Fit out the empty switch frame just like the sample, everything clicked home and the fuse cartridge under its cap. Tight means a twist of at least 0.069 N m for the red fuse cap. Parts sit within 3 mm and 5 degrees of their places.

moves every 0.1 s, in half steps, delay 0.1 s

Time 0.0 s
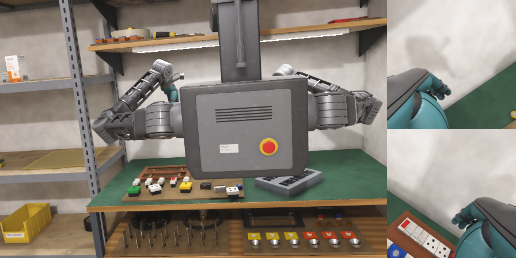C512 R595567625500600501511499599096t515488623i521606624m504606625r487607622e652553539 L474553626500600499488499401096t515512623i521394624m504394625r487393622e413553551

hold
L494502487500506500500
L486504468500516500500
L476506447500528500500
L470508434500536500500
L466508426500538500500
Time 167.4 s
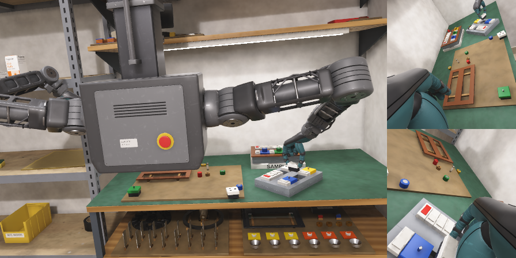C512 R593607557499600502436498577025t515519624i515574626m506545563r490544555e602519461 L379551577499600500408499461096t515512623i521394624m504394625r487393622e326515487

hold
hold
hold
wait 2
R496512501500502500500
R493524501
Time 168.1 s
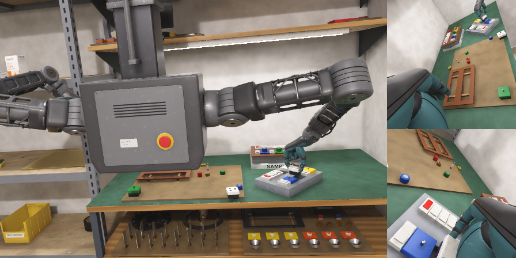C512 R593610557499600502436498577025t515519624i515574626m506545563r490544555e602520462 L379551577499600500408499461096t515512623i521394624m504394625r487393622e326515487

R493524501501502502500
R498518501
R500514500
R500514500
R500518500
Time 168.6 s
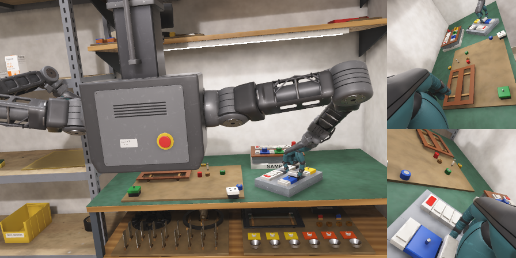C512 R592615557499600503437497578025t515519624i515573626m506545563r490544555e603521463 L379551577499600500408499461096t515512623i521394624m504394625r487393622e326515487

R499524498
hold
R499510498
R499506498t503519497i502482496
hold
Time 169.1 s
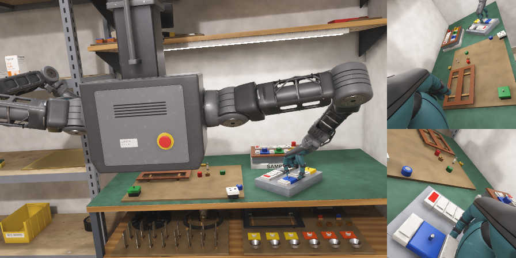C512 R593618557499600503437497578025t515519624i515573626m506545563r490544555e603522464 L379551577499600500408499461096t515512623i521394624m504394625r487393622e326515487

hold
R497512497
R497514497t502514497i501487497
R499508498t500505499i500496499
R497500500t500499500i500501500
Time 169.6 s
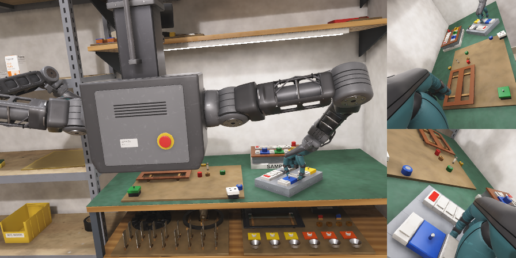C512 R593618557499600503437497578025t516519625i515573625m506545563r490544555e603522464 L379551577499600500408499461096t515512623i521394624m504394625r487393622e326515487

R498498501t500497500i500503500
R498498501t500495500i500505500
R500490500t500494500i500507500m500499505r500498504
R500480500t500496500i500505500m500498507r500499505
R500478500t500499500i500502500m500499509r500499505
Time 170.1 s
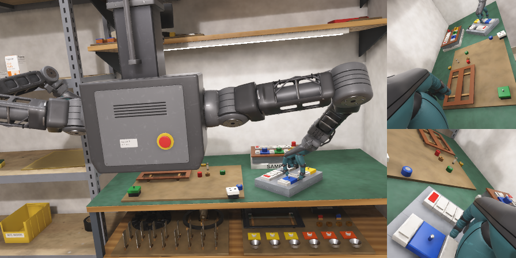C512 R593616557499600503437497578034t515513624i515580625m506544565r490542557e603522464 L379551577499600500408499461096t515512623i521394624m504394625r487393622e326515487

R500482500m500500506r500499506
R501486502m500501504
R501492502497500500500t500507500i500494500m500501502r500498505
R500496500t500512500i500488500
R500496500t500512500i500488500m500500501
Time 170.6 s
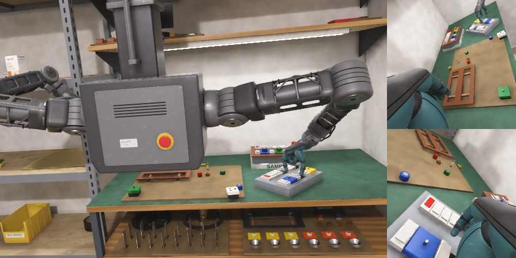C512 R593613557499600502437498578033t515514624i515580625m506544573r490541565e602521463 L379551577499600500408499461096t515512623i521394624m504394625r487393622e326515487

R500496500499500498500t500511500i500488500
Rt500510500
R500502503t500503500i500495500
Rt500504500i500496500
R500502500497500500500t500503499i500495499
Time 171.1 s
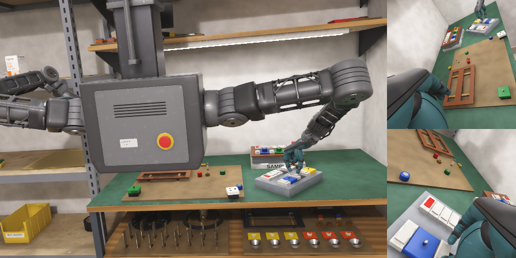C512 R593612558500600501437499578009t515529625i515564625m506544574r490540566e602520463 L379551577499600500408499461096t515512623i521394624m504394625r487393622e326515487

R500504500t501515495i502485495m500500498r500501498
R500512500t500505499i501495499m499500500r500500499
R500518500t501511497i502489497m500500498r500500498
R499524496t499496502i499505502m500500501r500500501
R498526491t499493502i498509502
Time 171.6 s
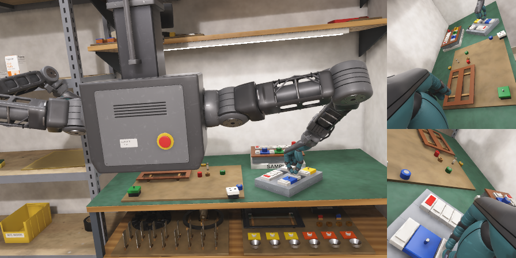C512 R593614558500600500437500578000t516539622i517553623m506544573r490540565e603521464 L379551577499600500408499461096t515512623i521394624m504394625r487393622e326515487

R498534488t499490503i498512503
R495534488t499489503i498513503
R495534488t499486504i498514504
Rt499484504i497515504
Rt499487504i498513504
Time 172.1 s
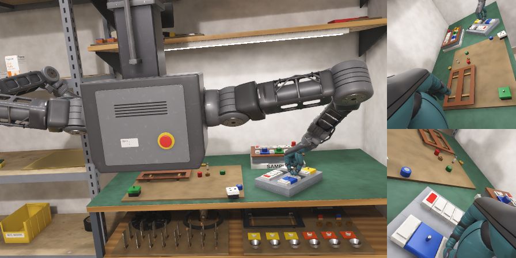C512 R593616557500600501437499578000t516541621i517554622m506544574r490540566e603521464 L379551577499600500408500461096t515512623i521394624m504394625r487393622e326515487

Rt500495502i499505502m500500499r500500499
Rt500497501i499503501m500500498r500500498
R494522492t500495502i499505502
R496510495t499491503i498508503m500499500r500500501
R497500500t499488503i498510503m500500502
R498490501t499487503i498512503
R500472503t499487503i498512503
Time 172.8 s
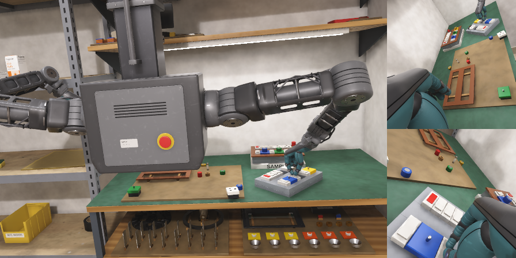C512 R593615557500600500437500578000t515539622i516556623m506543573r490540566e603521464 L379551577499600500408499461096t515512623i521394624m504394625r487393622e326515487

R495454507t500493501i499507501
R473452521502506499500t501499500i500501500
R447462540500512500500
R426480555500516500500
R417494563500516500500t500501500
